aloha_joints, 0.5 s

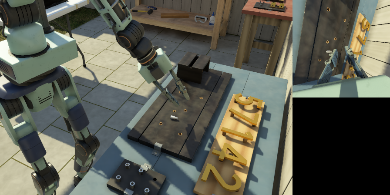R joints 5 38 26 117 8 -5 47, 574 216 94, 47 35 -81, 55 60 58, 30. Torso joints 426. Base. Camera 940 -419 633, -51 62 -60, 78 63 0
[0.092, 0.662, 0.446, 2.044, 0.135, -0.093, 0.826, 0.22, 0.426, 0.000, 0.000, 0.000]

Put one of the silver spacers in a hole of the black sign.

[-0.061, 0.635, 0.286, 2.031, 0.016, -0.044, 0.668, 0.22, 0.426, 0.000, 0.000, 0.000]
